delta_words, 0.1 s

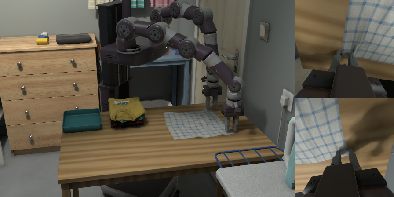R 394 768 1478, -2 100 0, 99 2 16, 27. L 342 767 1729, 0 100 0, -98 0 -20, 27. Base. Camera 792, 0 38 92, 100 1 0

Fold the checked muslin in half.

R left 1 down 8 near 2 tipaway 0 L down 8 tipaway 0 B500500500
